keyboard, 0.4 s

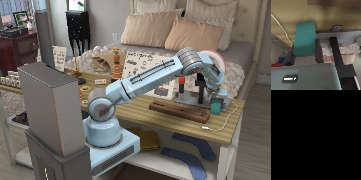R 406 756 1458, 9 94 33, -97 0 26, 49. Base. Camera 827, -1 42 91, 100 2 0

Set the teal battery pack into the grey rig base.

> d10 r42 w13 e3 x10
